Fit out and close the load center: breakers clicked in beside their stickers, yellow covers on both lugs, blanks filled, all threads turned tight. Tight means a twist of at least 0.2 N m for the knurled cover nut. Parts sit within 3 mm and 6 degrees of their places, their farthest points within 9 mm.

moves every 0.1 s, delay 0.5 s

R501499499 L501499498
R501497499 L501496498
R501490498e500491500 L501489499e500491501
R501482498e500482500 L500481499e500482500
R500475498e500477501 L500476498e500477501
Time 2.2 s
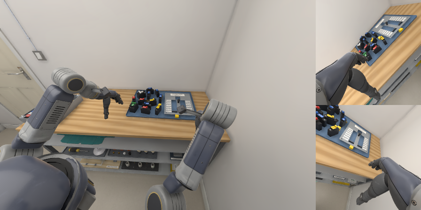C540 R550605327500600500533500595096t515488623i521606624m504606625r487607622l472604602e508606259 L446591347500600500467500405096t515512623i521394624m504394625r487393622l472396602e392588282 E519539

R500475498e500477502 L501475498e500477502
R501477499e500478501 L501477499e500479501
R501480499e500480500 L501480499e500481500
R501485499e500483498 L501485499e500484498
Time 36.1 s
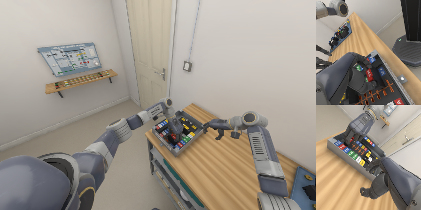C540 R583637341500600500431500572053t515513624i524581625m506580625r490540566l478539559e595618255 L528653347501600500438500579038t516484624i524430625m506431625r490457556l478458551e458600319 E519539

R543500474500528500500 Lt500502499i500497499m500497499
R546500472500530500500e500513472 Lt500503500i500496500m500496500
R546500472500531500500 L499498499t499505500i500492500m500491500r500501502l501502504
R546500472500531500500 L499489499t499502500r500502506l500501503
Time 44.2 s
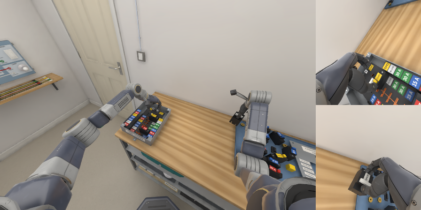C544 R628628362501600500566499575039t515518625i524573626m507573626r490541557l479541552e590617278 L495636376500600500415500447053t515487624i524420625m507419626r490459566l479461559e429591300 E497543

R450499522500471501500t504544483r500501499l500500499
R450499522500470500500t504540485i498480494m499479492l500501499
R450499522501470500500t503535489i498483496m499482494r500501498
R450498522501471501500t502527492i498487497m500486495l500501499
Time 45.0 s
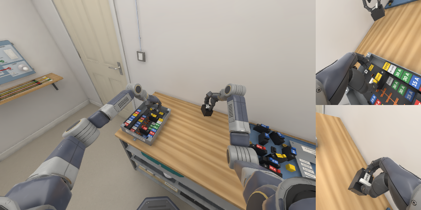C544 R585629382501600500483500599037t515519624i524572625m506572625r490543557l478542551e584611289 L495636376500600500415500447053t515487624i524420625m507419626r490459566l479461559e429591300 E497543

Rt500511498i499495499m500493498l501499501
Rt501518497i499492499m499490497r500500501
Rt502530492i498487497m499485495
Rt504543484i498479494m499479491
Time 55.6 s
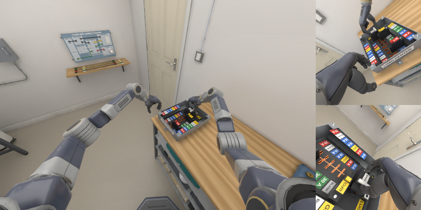C544 R568649393500600501440500580035t518520624i524571625m506569625r490543556l478542551e578605298 L496636377500600500415500447053t515487624i524420625m507419626r490459566l479461559e430591301 E497543

R501495498t497519495i499491498
Rt498518496i499492498m499492497
Rt498516497i499493499m499492498
Rt499515497m500493498
hold
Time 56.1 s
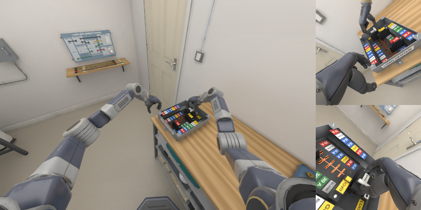C544 R568648392500600500440500580035t517520624i524571625m506570625r490543556l478542551e578605297 L495636376500600500415500447053t515487624i524420625m507419626r490459566l479461559e430591300 E497543

Rt500513498i499494499
R499500499t500509499i499496499m500495498
R498502498500502500500t500508499
R498504497t500507499i500497500m499496499
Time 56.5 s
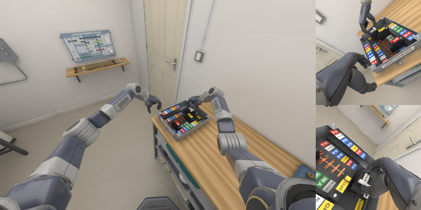C544 R568648392500600500440500580036t515520624i524571625m506571626r490543556l478542551e578606297 L495635376500600500415500447053t515487624i524420625m507419626r490459566l479461559e429591300 E497543

R499506497500501499500t500510498i500496499m499495498r500499501
R500508498t500514498i500494499m499493498
R500510498t500515497i499493498
R500511498t500521495i499491498m500491497r499500500
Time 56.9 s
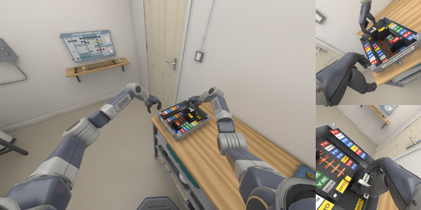C544 R567648392500600500441500581036t516519625i524571625m507570625r490543556l478542551e577606296 L495636376500600500415500447053t515487624i524420625m507419626r490459566l479461559e429591300 E497543

Rt501525494i498489498m500489497
R501510498t502528493i499488497m500487496r500501499
R501508498t502529492i498487497
R501507497
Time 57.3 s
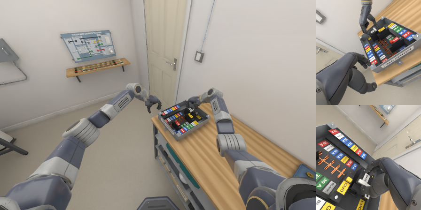C544 R567649393501600501441500581036t516519624i524571625m506570625r490542557l478542551e577607297 L495636377500600500415500447053t515487624i524420625m507419626r490459566l479461559e430591301 E497543

Rt501526493i499489497m499489496
Rt501523495i499490498m499490497
Rt501520495i499492498m499491497
R500507498t501517497i499493499m500493498
Rt500515497i499494499m500494498
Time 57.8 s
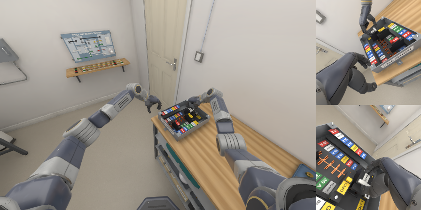C544 R567649393501600501441500581035t516520624i524570625m506569625r490543556l478542551e577607297 L495636377500600500415500447053t515487624i524420625m507419626r490459566l479461559e430591301 E497543

Rt500514498
R501504498
R501498497t501518497i500493499m500492498
R501495497t501520495i499491498m500491497
R500496498t501519496
Rt500515497i499493499m499493498
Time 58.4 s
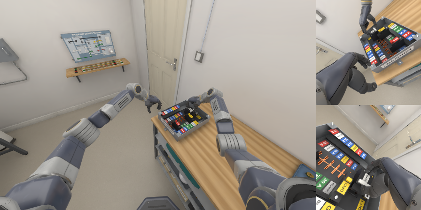C544 R567649393501600501441500581036t516519624i524571625m506570625r490543556l478542551e577607297 L495636377500600500415500447053t515487624i524420625m507419626r490459566l479461559e430591301 E497543

Rt500512498i500494499m499494498
Rt500510498i500495499
Rt500509499i500496499m500495499
Rt500507499m500496499
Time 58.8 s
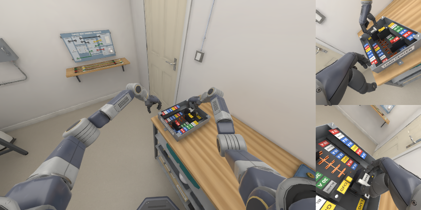C544 R567648391501600500441501581035t516520624i524571625m506570625r490543556l478542551e577607296 L495636376500600500415500447053t515487624i524420625m507419626r490459566l479461559e429591300 E497543

R501500500500499501500
R502502501t500508499r500499501
R502504500500499500500t500510498
R501507499500499500500t500512498i499494499m500494498
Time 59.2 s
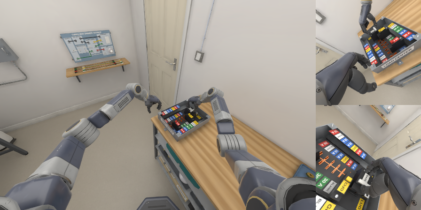C544 R567648392501600500441500581036t516520625i524571625m506570625r490543556l478542551e577607296 L495636376500600500415500447053t515487624i524420625m507419626r490459566l479461559e429591300 E497543

R501509498t499515497i499493499m500493498r499501499
R501511499t499520496i499490498m500491497
R502511499t499523494i499488497m500489496
hold
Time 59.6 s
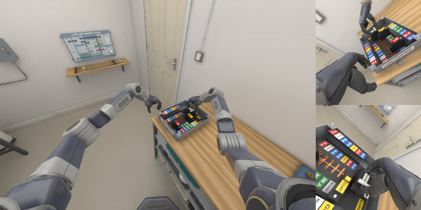C544 R568648393500600500440500580036t517519625i524572625m506570625r490542557l478542551e577606297 L495636376500600500415500447053t515487624i524420625m507419626r490459566l479461559e430591300 E497543

R502509499
R502507498t498523494m499490497
R502506498t498525494
Rt498526494m499489497
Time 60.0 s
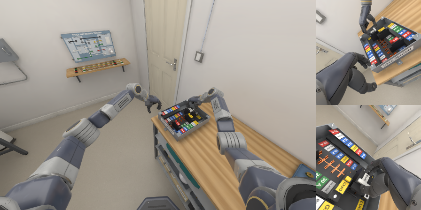C544 R568649394500600501440499580035t518520624i524571625m506569625r489543556l478542551e578605299 L496636377500600500415500447053t515487624i524420625m507419626r490459566l479461559e430592301 E497543

hold
Rt497524494m500490497
R502506498t497519496i499492498m500492498
R502501498t496516497i499493499m500494498
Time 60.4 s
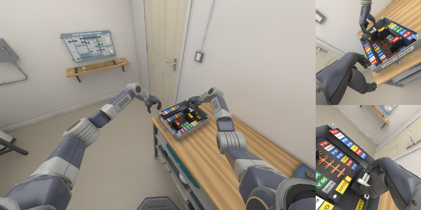C544 R568649393500600500440500580035t518520624i524571625m506569625r489543556l478542551e577605298 L496636377500600500415500447053t515487624i524420625m507419626r490459566l479461559e430591301 E497543

R502496498t496514497i499494499
R501496498t496513498m500495498
R501496498t497512498i499494499
Rt498511498
Rt499511498
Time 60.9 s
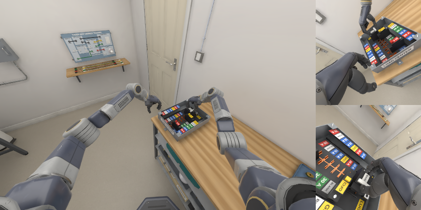C544 R568649393500600500440500580035t518520624i524571625m506570625r489543556l478542551e577605298 L495636377500600500415500447053t515487624i524420625m507419626r490459566l479461559e430591301 E497543

Ri500495499
Rt500511498
R498500498
R496501496501500499500
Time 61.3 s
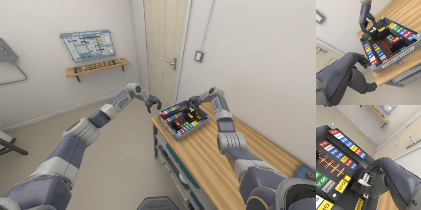C544 R568648392499600500440500580036t516520624i524571625m506570625r489543556l478542551e577605297 L495636376500600500415500447053t515487624i524420625m507419626r490459566l479461559e429591300 E497543

R495503496501501498500
R497505497
R499508498501500499500t500514498i499494499
R500510498t501517497i499493499m499492498
R500511498t501521495i499490498m499490497
